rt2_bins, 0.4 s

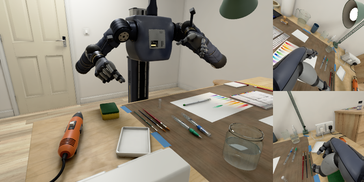R 402 -374 888, 54 53 -65, 80 -57 19, 20, tips 15 22 124, 15 70 125, 6 44 74, -10 40 65, -21 39 59. L 427 -34 1009, 29 -86 -42, -87 -42 26, 96, tips 15 12 123, 21 -106 124, 4 -106 125, -13 -107 122, -28 -104 102. Camera 975 -616 1043, -83 46 -31, 48 88 0

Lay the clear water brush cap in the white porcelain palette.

0 146 189 95 130 155 160 198 128 119 129 127 137 129 128 128 130 128 127 129 128 128 128 128 128 128 128 128 128 0 128 128 128 128 128 128 128 128 128 128 128 128 128 128 128
